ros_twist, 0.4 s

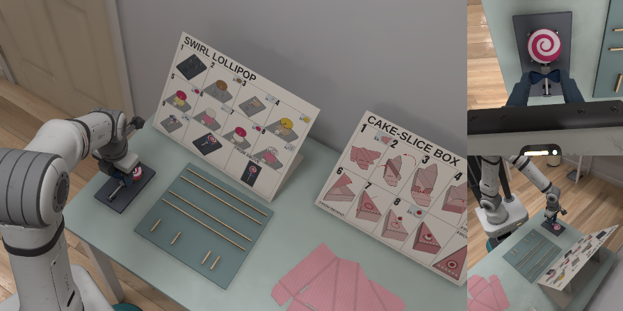R 364 289 55, 0 0 -100, 32 -95 0, 43. Camera 150 -272 1053, 41 36 -84, 75 -65 9

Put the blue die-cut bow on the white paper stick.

twist: {linear: {x: 0.002, y: -0.002, z: -0.027}, angular: {x: 0.00, y: 0.00, z: 0.00}}
gripper: {position: 0.040}
